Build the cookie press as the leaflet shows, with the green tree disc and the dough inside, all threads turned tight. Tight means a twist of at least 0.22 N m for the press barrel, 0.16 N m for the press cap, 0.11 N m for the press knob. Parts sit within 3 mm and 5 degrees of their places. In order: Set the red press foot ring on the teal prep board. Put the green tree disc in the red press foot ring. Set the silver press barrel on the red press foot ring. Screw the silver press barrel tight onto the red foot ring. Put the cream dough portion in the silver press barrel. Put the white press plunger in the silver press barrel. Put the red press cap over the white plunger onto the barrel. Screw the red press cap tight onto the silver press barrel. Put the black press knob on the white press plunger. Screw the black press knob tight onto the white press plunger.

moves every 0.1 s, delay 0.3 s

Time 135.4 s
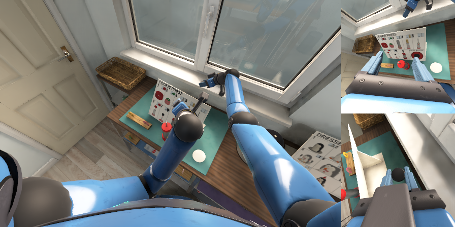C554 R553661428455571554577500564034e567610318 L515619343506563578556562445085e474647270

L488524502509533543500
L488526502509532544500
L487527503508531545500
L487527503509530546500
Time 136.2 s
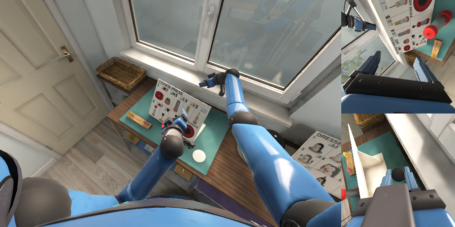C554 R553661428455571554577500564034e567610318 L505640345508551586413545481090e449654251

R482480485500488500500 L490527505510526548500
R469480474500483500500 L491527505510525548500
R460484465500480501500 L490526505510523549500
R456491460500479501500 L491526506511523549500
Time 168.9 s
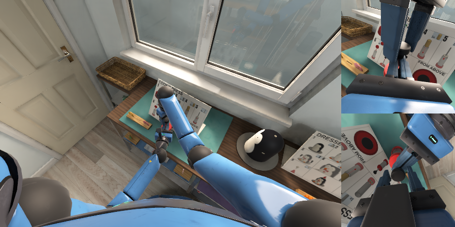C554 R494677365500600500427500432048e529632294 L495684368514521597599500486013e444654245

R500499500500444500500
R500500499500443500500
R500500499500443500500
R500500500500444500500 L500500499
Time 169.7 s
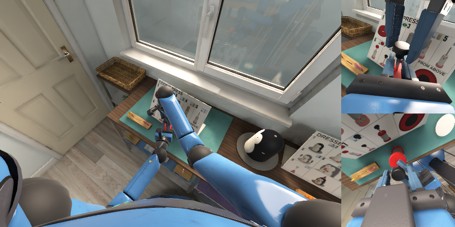C554 R494677365500600500577500437048e528632294 L495684367514521597599500486022e444654245

R500500500500444500500 L500503500
R500500500500443500500 L500503500
R500500499500443500500
R500499500500448501500
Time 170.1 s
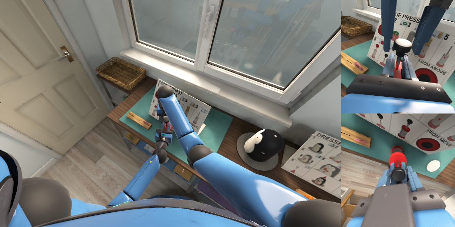C554 R494677365501600500598500518048e528632294 L495686367514521597599500486022e444654246

R500499500500468500500
R500500500500489500500
hold
hold
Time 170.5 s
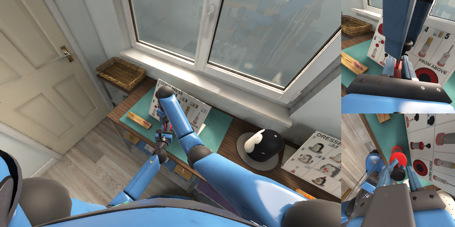C554 R494676365500600500555500583048e529632294 L495687368514521597599500486022e444654246

R500500499500500500460 L500499500500500500478
R500500499500500500460
R500499500500501500460 L500500499
hold
hold
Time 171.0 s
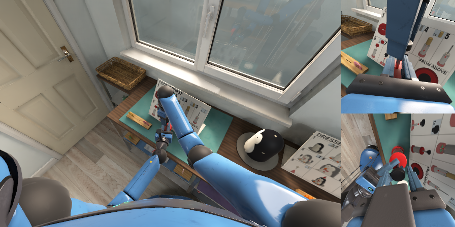C554 R494677365500600500552500586048e529633294 L495686368514521597599500486022e444654246

R500500500500500500464 L500500500
R500500500500504500500
R500500500500524500500
R500500500500545499500
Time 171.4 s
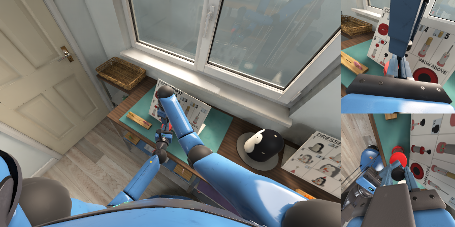C554 R494677365500600500552500585034e529632294 L495686367514521597599500486009e444654246

R500500500500555499500
R500501500500557500500
R500501500500557500500
R500501500500557500500
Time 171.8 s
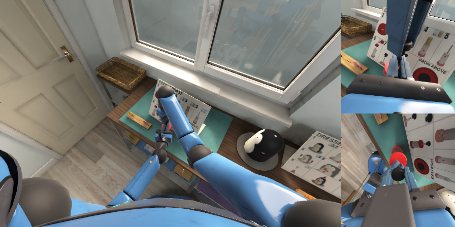C554 R494677365501600500585500553034e528632294 L495687367515521597599499485010e444654246

R500502500500557499500
R500502500500557499500
R500502499500558500500 L500499500
R500502499500558500500
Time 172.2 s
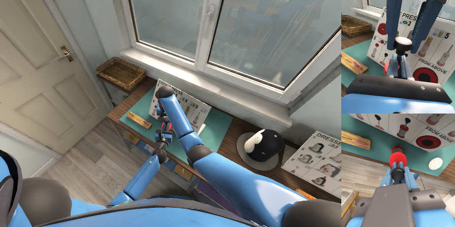C554 R494677365500600499595500469034e528632295 L495687367515521597599500485010e444654246

R501502499500557500500
R500502499500557500500
R500502499500557500500
R500501500500557500500
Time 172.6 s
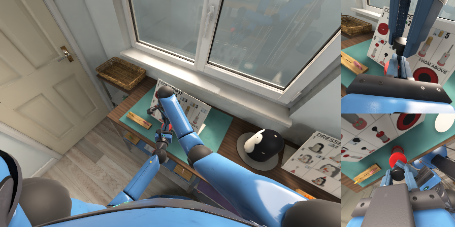C554 R494677365500600500537500407034e529632294 L495687367515521597599500485010e444654246

R500501500500557500500 L500499500
R500501500500553500500
R500502499500533500500
R500501499500512500500
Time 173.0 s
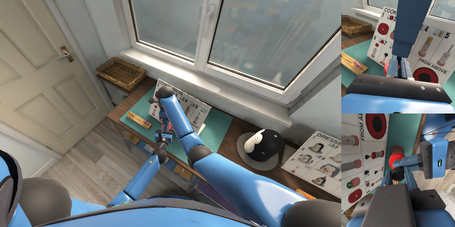C554 R494677365500600500453500412034e529632294 L495687368515521597599500485010e444654246

hold
hold
R500501500500500500526
hold
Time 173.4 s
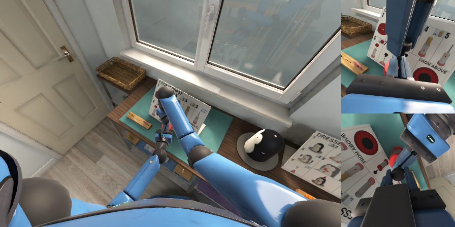C554 R494677365500600500422500438034e529633294 L495687368515521597599500485009e444654246

hold
hold
hold
hold
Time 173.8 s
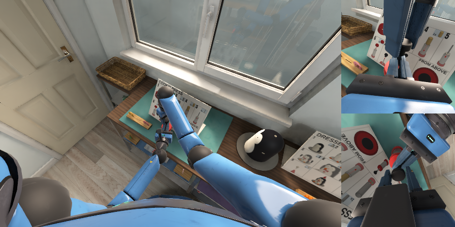C554 R494678365500600500422500438055e529633294 L495687368514521597599500486009e444654246

hold
hold
L500500500499501500531
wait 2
R500500499500501500500
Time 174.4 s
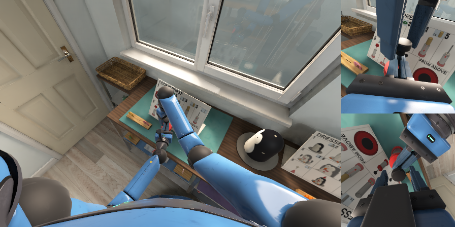C554 R494678365500600500422500438060e529633294 L495687368514521597599500485009e444654246

L501500499500501500500
R500498500 L500499498
R499486502 L498497491
R499473506500499500500 L497496481500498500500
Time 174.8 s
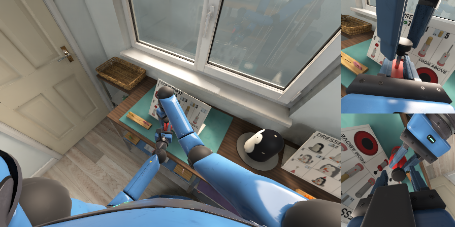C554 R494678365500600500421500438060e529633294 L495687368515521597599500485040e444654245

R498466519 L496494472
R499464532 L495493469
R502468532 L496494473
R506476525 L498495480
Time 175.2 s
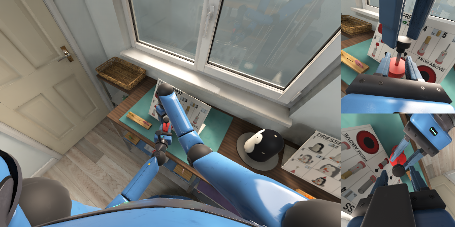C554 R494670367500600500422500438060e527628299 L494686361514521597599500486040e440653240

R505487513 L499497490
L500499497
hold
hold
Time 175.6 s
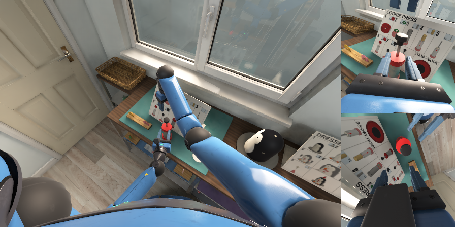C554 R495657379500600500422500438060e526617308 L492683351514522597599499486040e434652234

hold
hold
hold
L500500500
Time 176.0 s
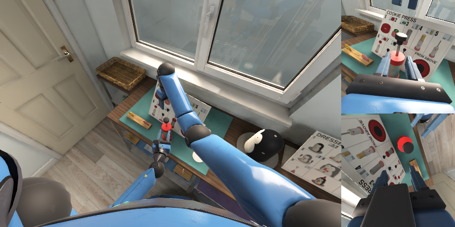C554 R495657380500600500422500438060e526618308 L492683351514521597599500486040e434652234

hold
hold
R500499500
hold
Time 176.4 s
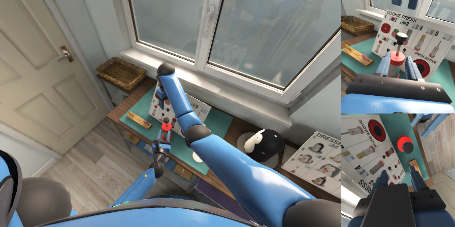C554 R495657379500600500422500438060e526618308 L492683351514521597599499486040e434652234

hold
hold
hold
hold
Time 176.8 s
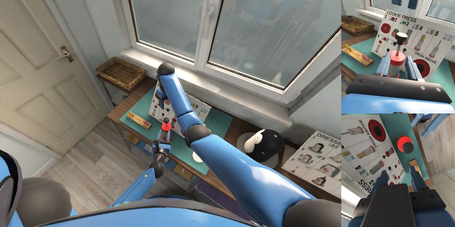C554 R495657380500600500422500438060e526618308 L492683351514521597599500486040e434652234

hold
